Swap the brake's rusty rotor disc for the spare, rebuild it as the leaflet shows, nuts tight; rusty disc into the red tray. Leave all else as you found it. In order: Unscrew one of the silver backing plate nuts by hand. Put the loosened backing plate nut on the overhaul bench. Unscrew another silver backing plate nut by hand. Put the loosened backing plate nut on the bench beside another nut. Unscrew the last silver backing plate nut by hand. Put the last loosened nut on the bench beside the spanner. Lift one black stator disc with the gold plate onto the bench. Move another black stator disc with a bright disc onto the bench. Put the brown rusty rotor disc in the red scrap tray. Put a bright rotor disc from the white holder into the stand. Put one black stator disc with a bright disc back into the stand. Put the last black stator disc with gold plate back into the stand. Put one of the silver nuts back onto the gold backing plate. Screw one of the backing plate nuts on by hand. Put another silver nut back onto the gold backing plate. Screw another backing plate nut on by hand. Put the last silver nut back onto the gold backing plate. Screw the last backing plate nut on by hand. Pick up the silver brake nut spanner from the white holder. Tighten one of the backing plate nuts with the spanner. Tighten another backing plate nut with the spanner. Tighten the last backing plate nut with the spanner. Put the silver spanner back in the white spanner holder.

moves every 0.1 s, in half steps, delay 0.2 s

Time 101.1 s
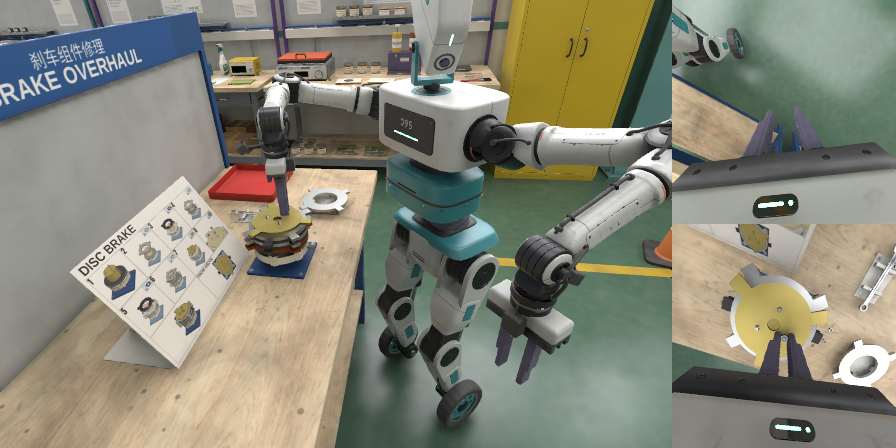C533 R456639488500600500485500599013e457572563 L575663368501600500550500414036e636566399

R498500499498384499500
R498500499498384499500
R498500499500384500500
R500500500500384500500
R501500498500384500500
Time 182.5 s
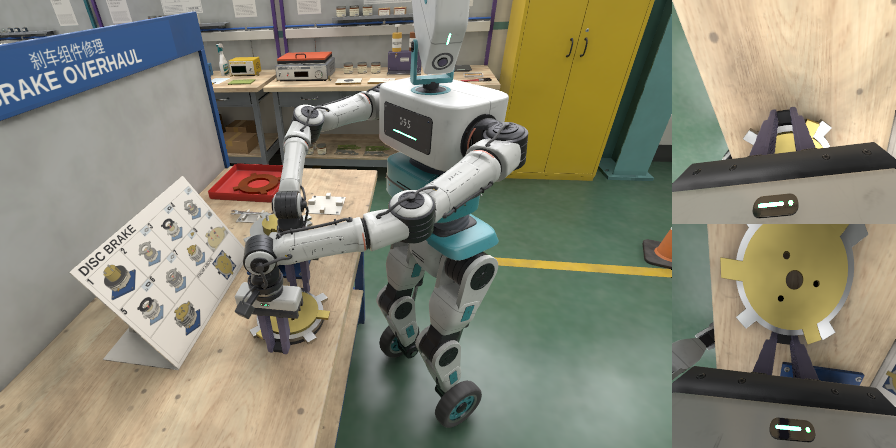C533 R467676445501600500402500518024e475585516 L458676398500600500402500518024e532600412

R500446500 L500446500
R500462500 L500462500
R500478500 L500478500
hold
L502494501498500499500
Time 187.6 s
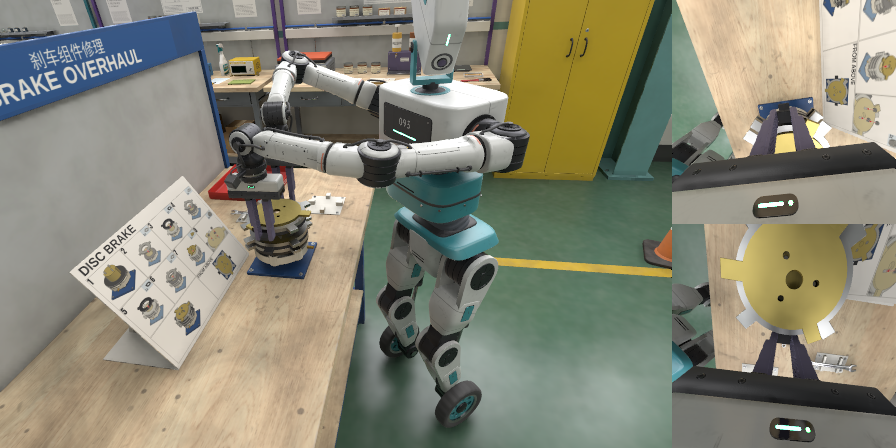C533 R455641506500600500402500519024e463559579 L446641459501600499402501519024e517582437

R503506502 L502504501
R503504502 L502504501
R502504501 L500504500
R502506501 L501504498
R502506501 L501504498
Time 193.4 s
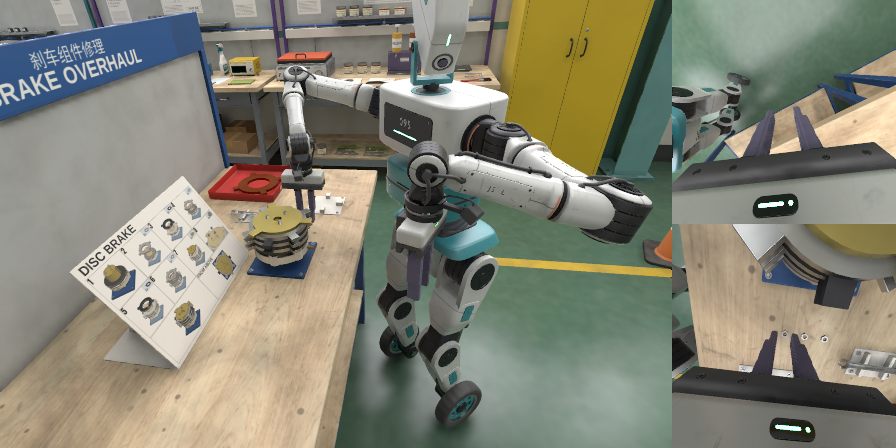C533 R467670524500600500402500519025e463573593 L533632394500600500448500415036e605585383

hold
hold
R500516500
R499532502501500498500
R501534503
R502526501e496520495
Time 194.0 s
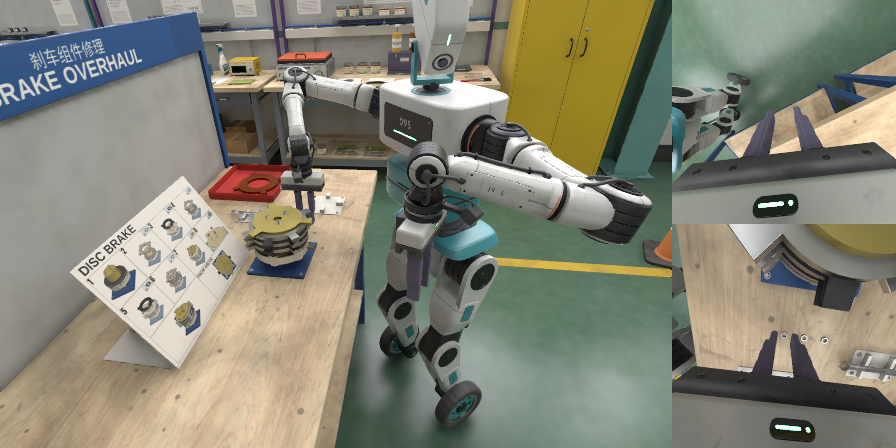C533 R467672524500600500402500519025e463573592 L533633394500600500448500415036e605585383

R500514500e498516503
hold
hold
R500500500500500500475
hold
hold
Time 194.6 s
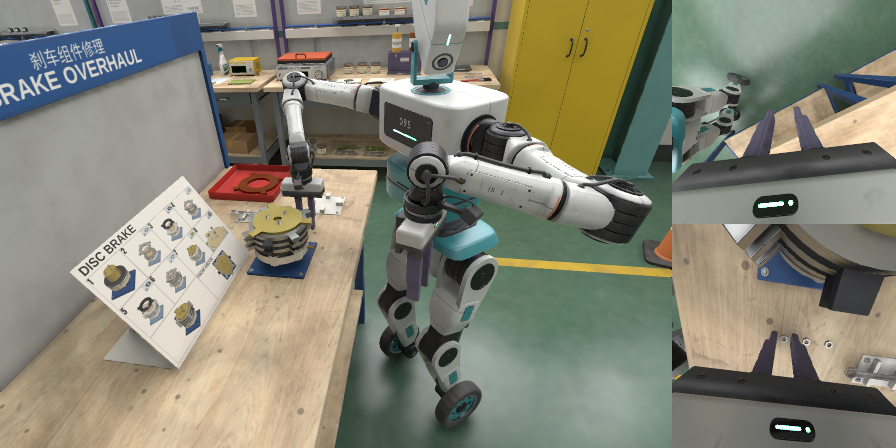C533 R467677524501600500402501519025e462577591 L533633394500600500448500415036e605584383

hold
hold
hold
R500486500500496500500
R500468500500490500500
R500442500500478500500
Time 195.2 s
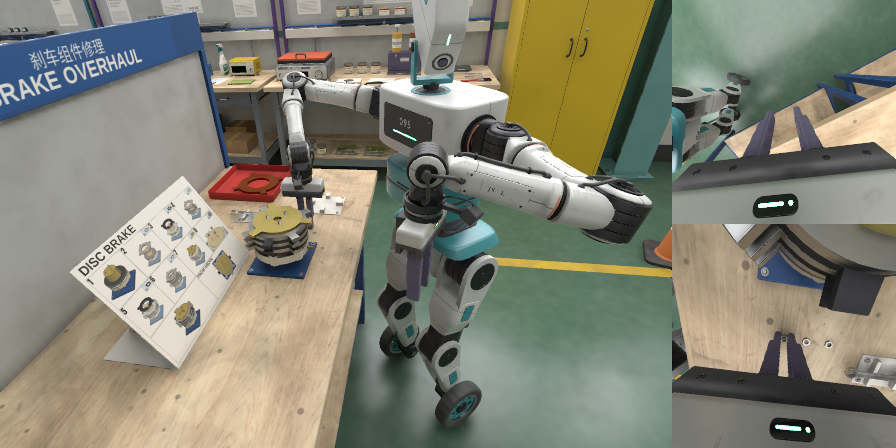C533 R467676524501600501402501518013e462577591 L533633394500600500448500415036e605584383

R500420500500464500500
R500400500500452500500
R501388498500444500500e518454513
R498386487501434498500
R492394470503424499500
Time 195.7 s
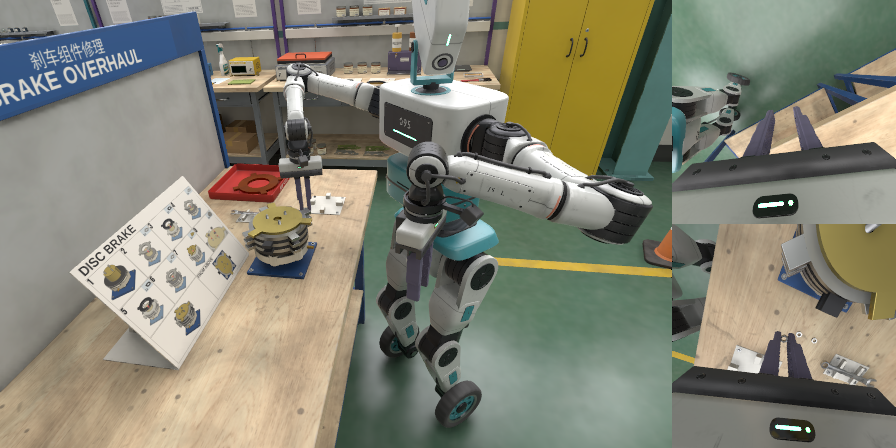C533 R467653524500600500402500481012e466568597 L533632394500600500448500415036e605584383

R483422437503414499500
R477452408500408500500e480474407
R471478391500406500500e477488392
R470494385499410502500e481502389
R470502385497414501500e487512391
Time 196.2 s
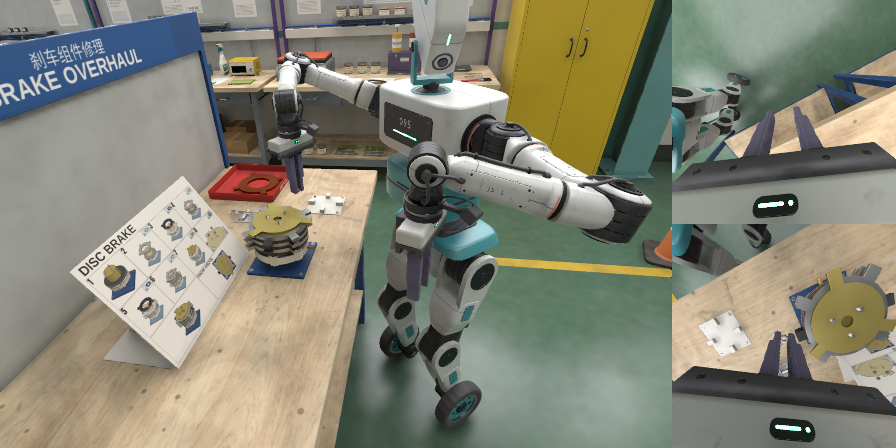C533 R463634508500600501438501422012e464561585 L533633394500600500448500415036e605584383

R469502390497418501500e496514396
R474502406497428501500
R480504426499444502500
R486510453499464502500
R492516474499480502500
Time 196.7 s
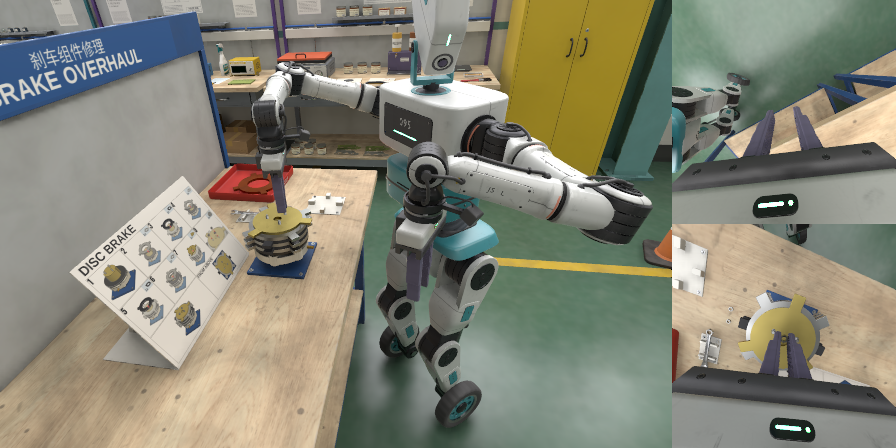C533 R455634480501600501507501400012e461563557 L533633394500600500448500415036e605585383

R495512488497490501500
hold
hold
hold
R500502500
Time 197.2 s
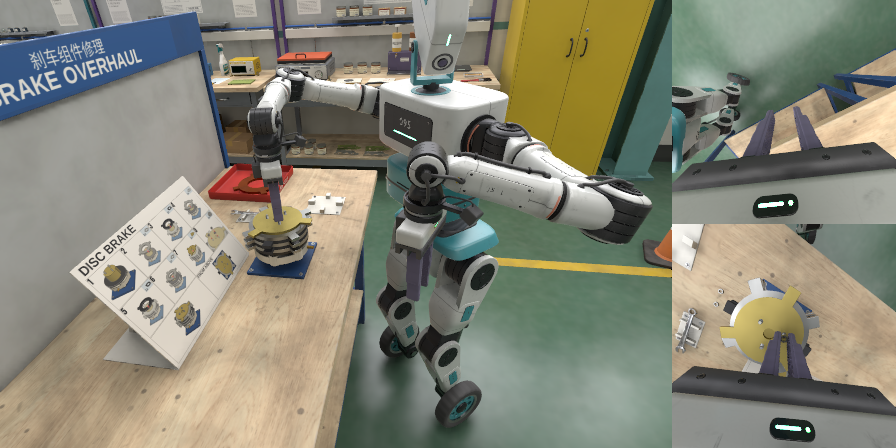C533 R453636475500600500522500402012e461566550 L533632394500600500448500415036e605585383

R500506500
R499508502
R499510502
R500512500
R500512500
R500510500
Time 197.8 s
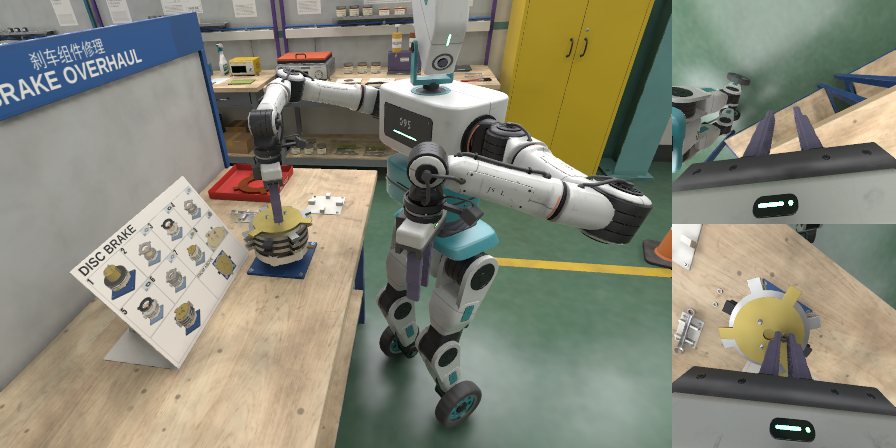C533 R453638475500600500521500402012e461566550 L533633394500600500448500415036e605585383

hold
R499502502
hold
hold
R499502502500550500500
R499502502500600500500
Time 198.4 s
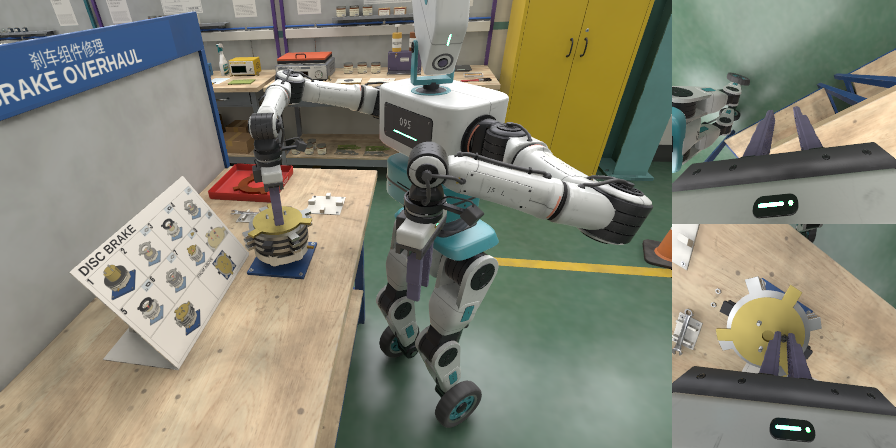C533 R453639475500600500521500402012e461567550 L533633394500600500448500415036e605585383

R500502500500618500500e505482499
R500502500500620500500
R500502500500622500500
R500502500500620500500
R500502500500620500500e508480498
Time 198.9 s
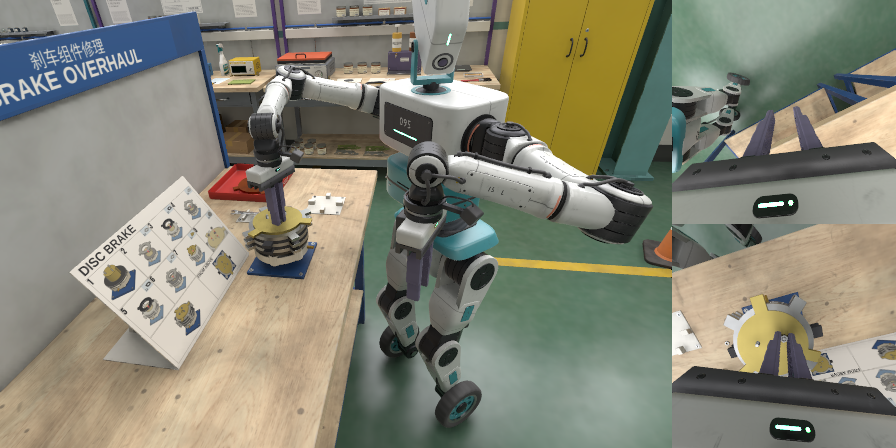C533 R453639475500600500435500424012e462564549 L533632394500600500448500415036e605584383

R500502500500620500500
R500502500500620500500
R500502500500620500500
R500502500500620500500e510476494
R500502500500620500500
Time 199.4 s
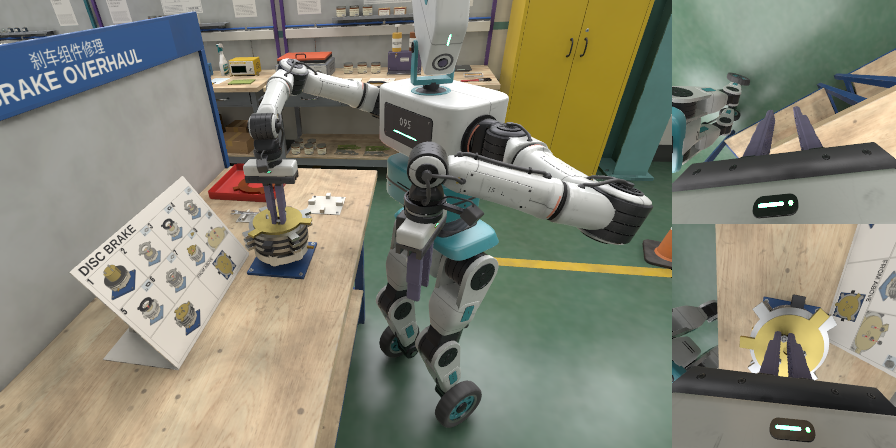C533 R453639475500600500403500526012e464560549 L533633394500600500448500415036e605585383

R500502500500620500500
R498502499500618500500
R498502499500618500500e516474488
R498502499500620500500
R498502499502620501500
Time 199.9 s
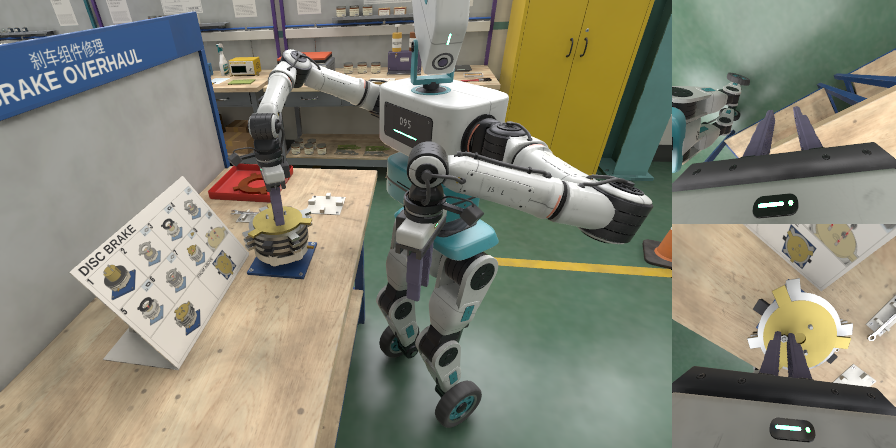C533 R454639475500600499492501600013e467552547 L533632394500600500448500415036e605584383

R498502499502620501500e512486491
R497502501500620500500
R497502501500612500510
R499502502500570500508
hold
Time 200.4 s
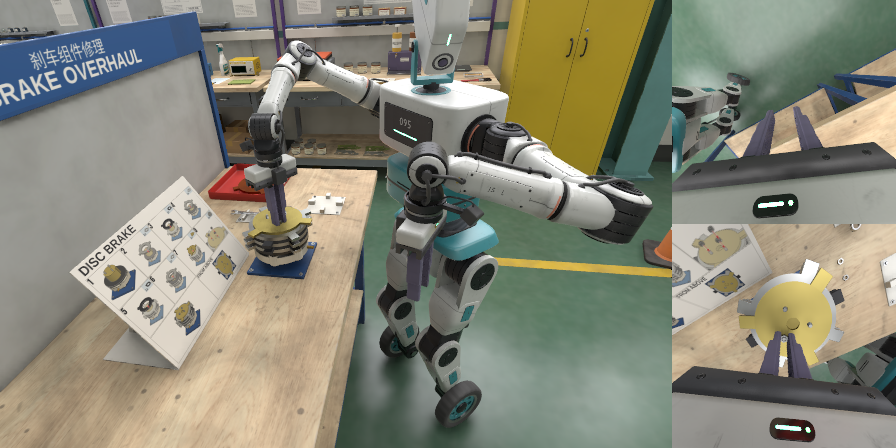C533 R453640475500600500586500552013e471547544 L533633394500600500448500415036e605584383

hold
R500502500502500501500
R501498498
R501498498500492500500 L500500500
R500498500500450500500
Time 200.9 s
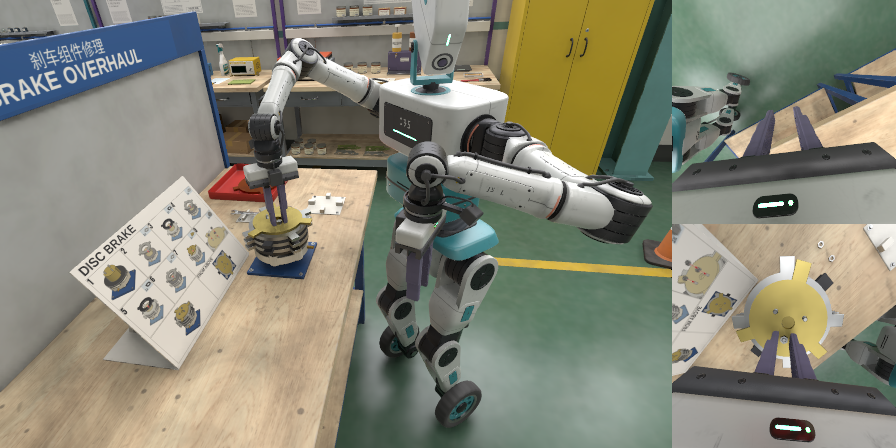C533 R453640475500600500591500542021e472547544 L533632394500600500448500415036e605584383

R500500500500408500500
R500500500500388500500
R500500500500384500500
R500500500500384500500
R499500502500384500500
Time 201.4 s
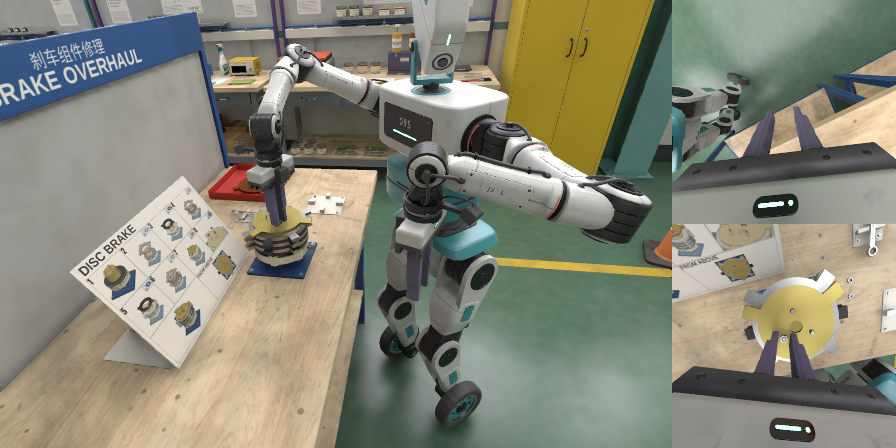C533 R453640475500600500544500590021e469550546 L533632394500600500448500415036e605584383

R500500500500384500500
R500500500500384500500
R500500500500384500500
R500500500500384500500
R500500500500384500500e494516503
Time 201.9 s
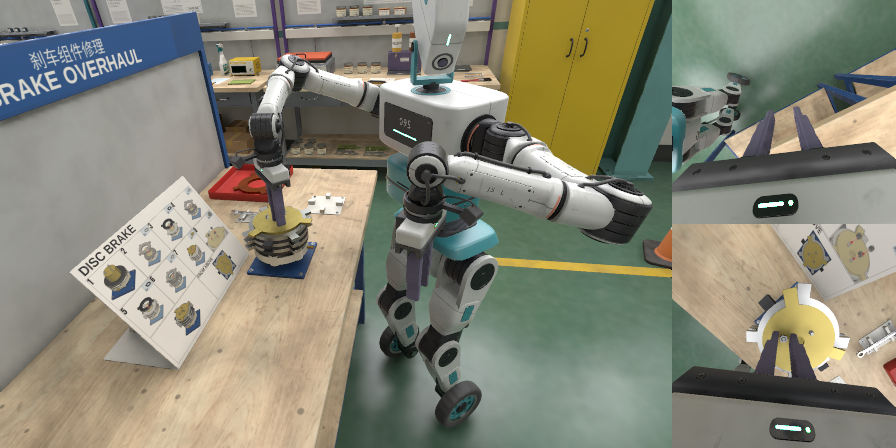C533 R453639475500600500441500581021e465557548 L533632394500600500448500415036e605584383

R500500500500384500500
R500500500500384500500
R500500500500384500500
R500500500500384500500e496512500
R500502500500384500500
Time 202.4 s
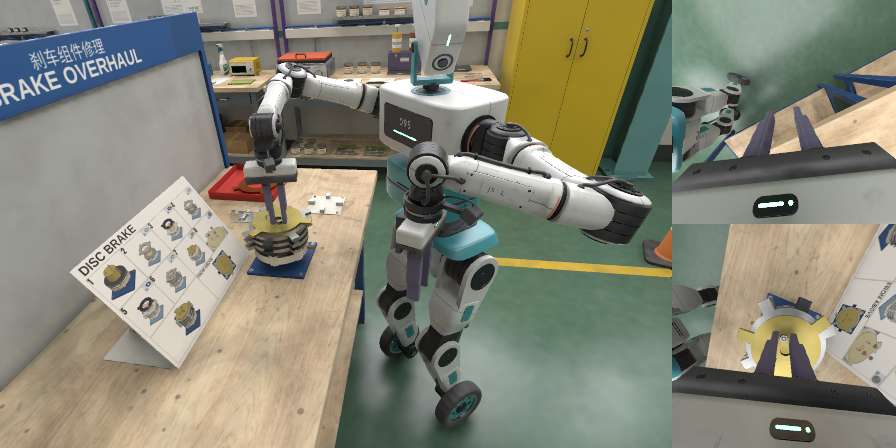C533 R453639475500600500401500485021e463562549 L533632394500600500448500415036e605585383

R500500500500384500500
R500500500500384500500
R500500500500384500500
R500500500500382500500e498508496
R500500500502382501500
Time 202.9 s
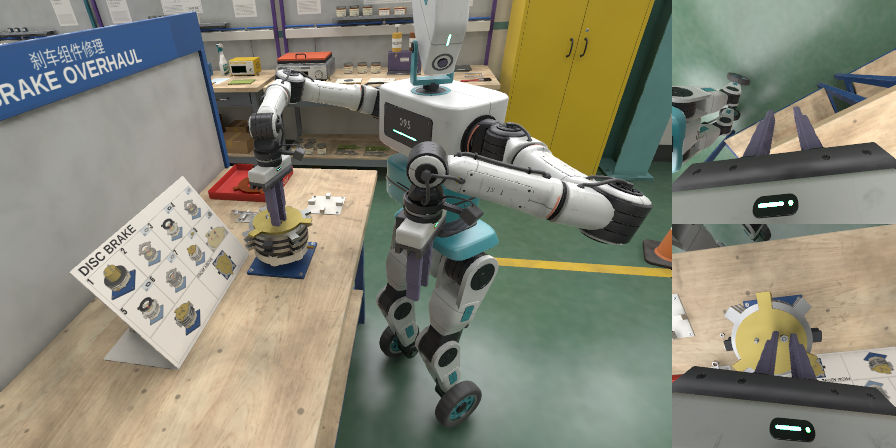C533 R453639475500600500467500405021e461567550 L533632394500600500448500415036e605585383

R500500500502384501500
R500502500500384500500
R501500498500392500480
R500500500500432500500
hold
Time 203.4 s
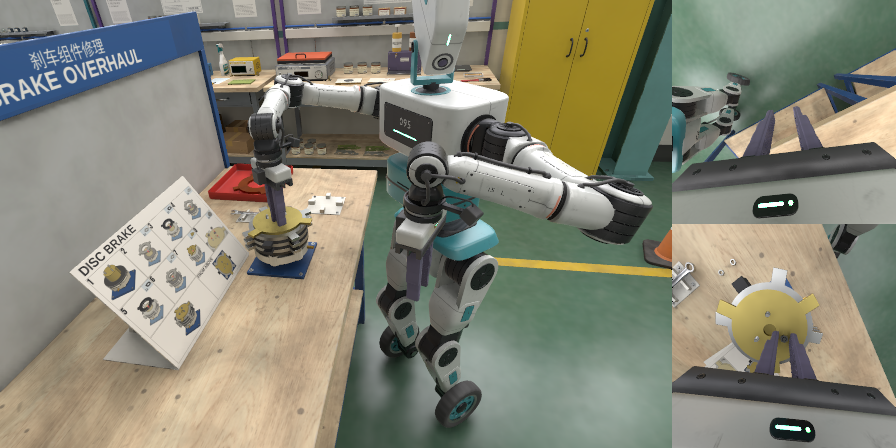C533 R453640475500600500569500427021e460570550 L533633394500600500448500415036e605584383

R500500500500496500500
hold
hold
R500500500500510500500
R499500502500550500500
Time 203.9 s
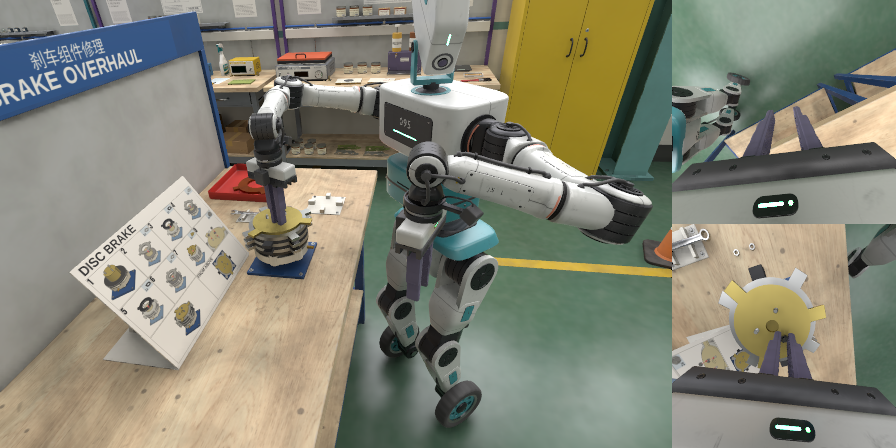C533 R453639475500600500582500443013e460571550 L533633394500600500448500415036e605584383

R499500502500592500500e504484498
R500500500500612500500
R500500500500616500500
R500500500500616500500
R500500500500616500500
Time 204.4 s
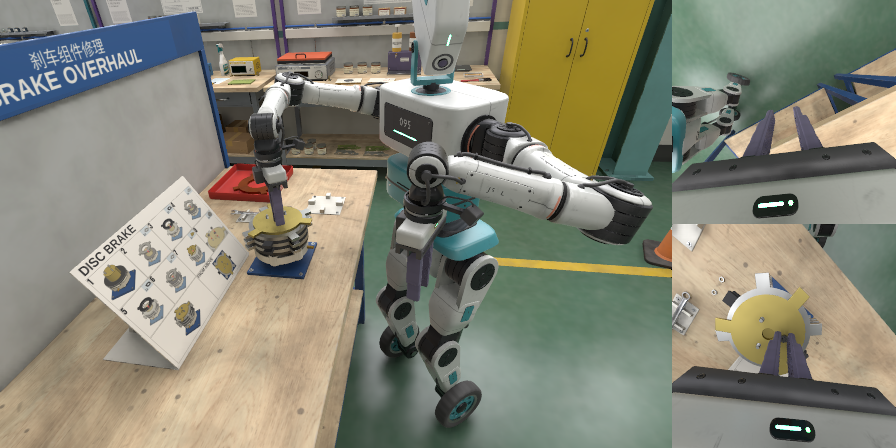C533 R453640475500600500527500404012e460569550 L533633394500600500448500415036e605585383

R499500502500616500500e504484498
R500500500500616500500
R500500500500616500500
R500500500500616500500
R500500500500616500500e506482497
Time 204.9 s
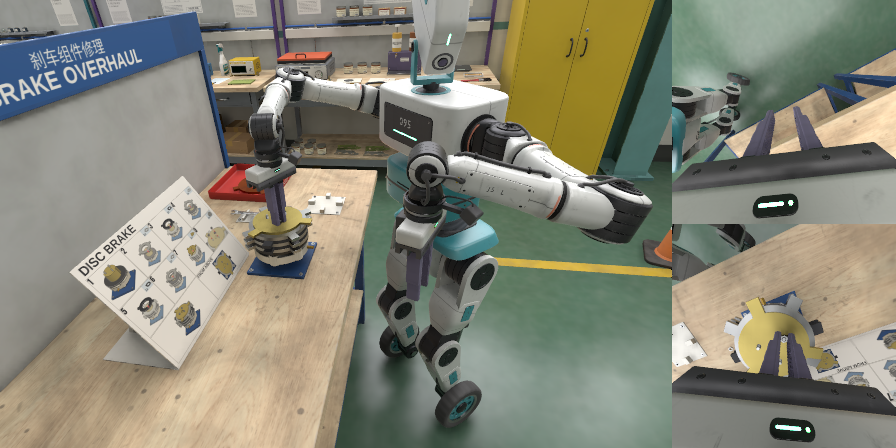C533 R453640475500600500427500431012e461566550 L533632394500600500448500415036e605584383

R500500500500616500500
R500500500500616500500
R500500500500616500500e508480498
R500500500500616500500
R500500500500616500500
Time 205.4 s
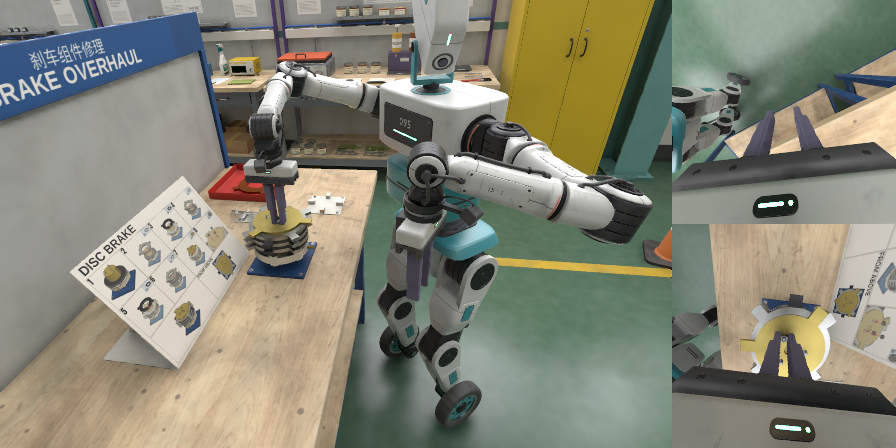C533 R453640475500600500409500542012e463560549 L533633394500600500448500415036e605584383

R500500500500618500500
R500500500500618500500e513476494
R500500500500616500500
R500500500500616500500
R500500500500616500500
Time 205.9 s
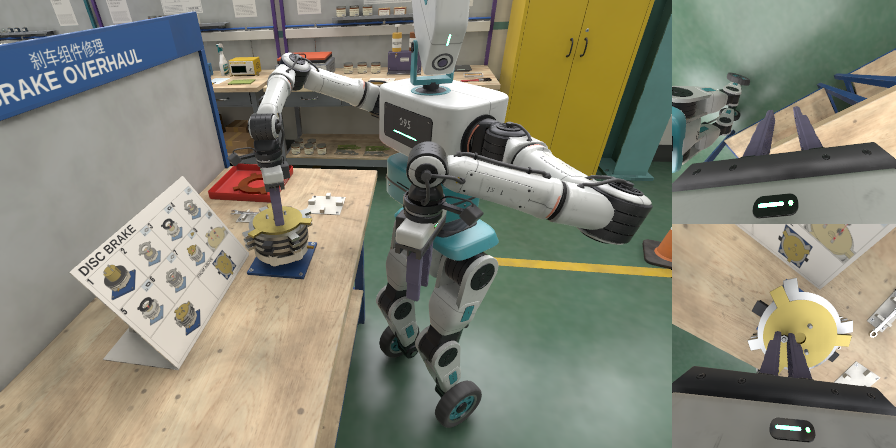C533 R453640475500600500486500599012e465556548 L533633394500600500448500415036e605585383

R500500500500616500500
R500500500500616500500e517474487
R500500500500608500510
R500500500500568500508
hold
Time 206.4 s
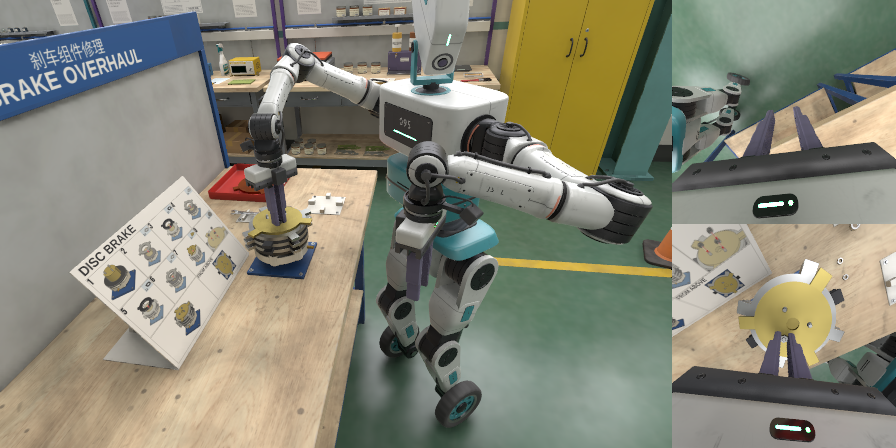C533 R453640475500600499586501551012e470549545 L533632394500600500448500415036e605584383

hold
hold
R500500500500500500500
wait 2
R500500500500452500500
R500500500500404500500
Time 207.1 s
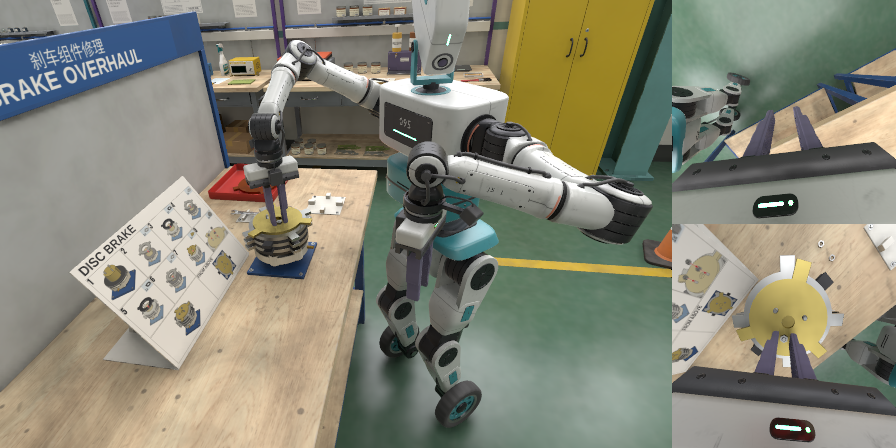C533 R453640475500600500591501542020e470548545 L533632394500600500448500415036e605584383

R497500501500386500500
R499500502500384500500
R500500500500382500500e488520505
R501502498500382500500
R500500500500384500500
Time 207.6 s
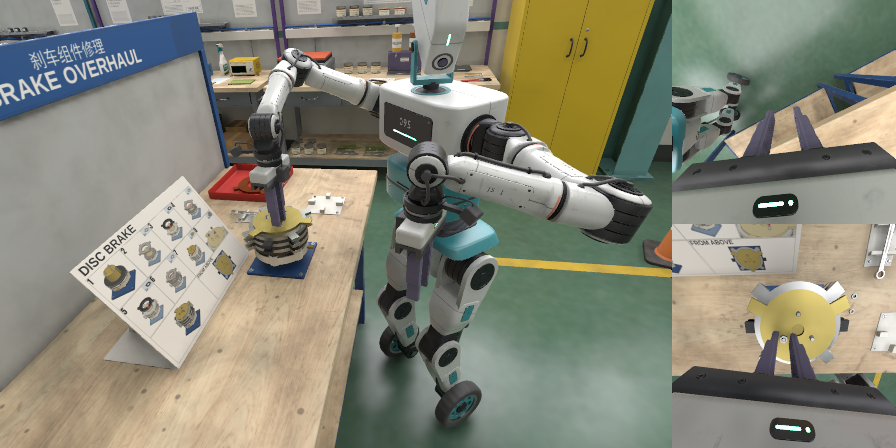C533 R453640475500600500524500597020e467553547 L533632394500600500448500415036e605584383

R499500502500384500500
R500500500500384500500
R500500500500384500500
R500500500500384500500e495512501
R500500500500384500500
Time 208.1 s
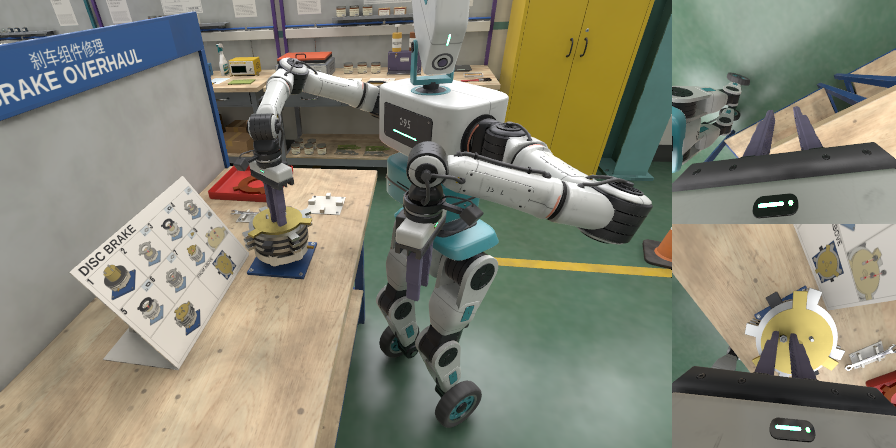C533 R453640475500600500425500566020e464559548 L533632394500600500448500415036e605584383

R501500498500384500500
R500502500500384500500
R500500500498384499500
R502500501498384499500
R500500500500384500500e497510501
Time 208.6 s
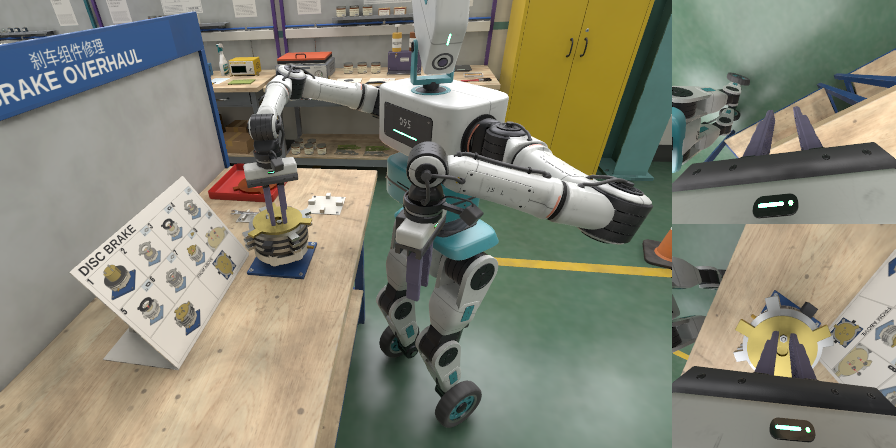C533 R453640475500600500407500464020e462564549 L533633394500600500448500415036e605584383

R500500500500384500500
R500500500500384500500
R500502500500384500500
R500500500500384500500
R500500500502384501500e499506497
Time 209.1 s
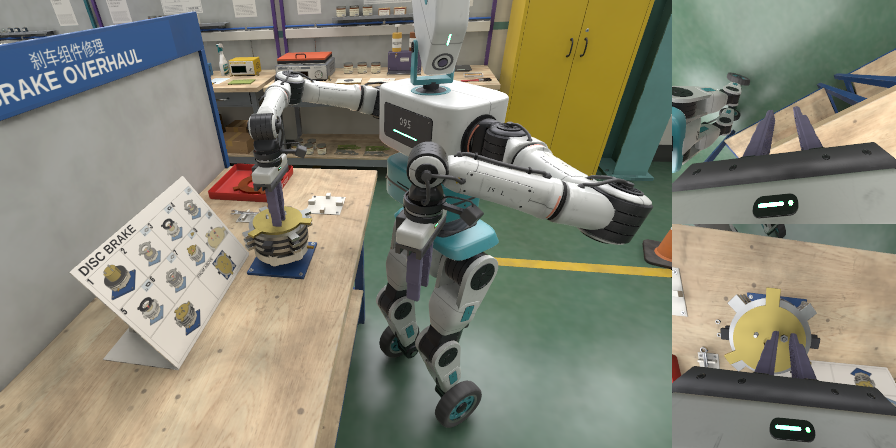C533 R453640475500600500489500401020e461568550 L533633394500600500448500415036e605584383

R500500500500384500500
R500500500500390500480
R499500502500432500500
R500500500500476500500
hold
